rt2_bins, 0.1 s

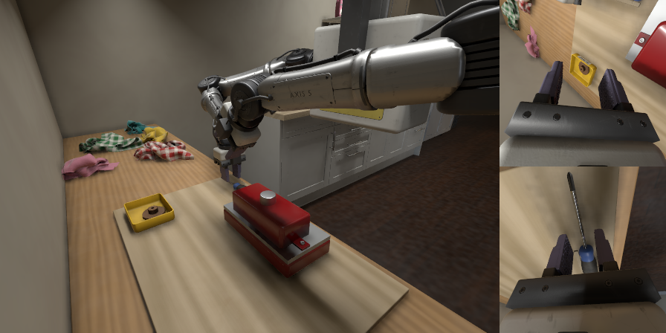R 352 -249 53, 0 0 -100, -100 2 0, 34. L 457 -75 235, -3 -71 -71, 2 71 -71, 54. Base. Camera 761 436 427, -53 -75 -40, -80 59 -3

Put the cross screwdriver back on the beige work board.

0 128 128 143 128 128 128 163 128 128 128 128 128 128 109 128 128 128
